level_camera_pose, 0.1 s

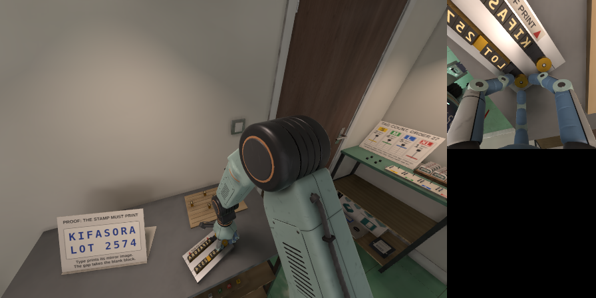R 6 680 343, 0 100 0, 50 0 86, 29, tips 0 -23 146, 20 11 146, -20 11 147. Base. Camera 726, 0 52 85, 100 0 0
R501670336500600500550500586029t500500500i500500500m500500500 B500500500

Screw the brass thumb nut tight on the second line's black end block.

R501670336500600500504500600029i499500501
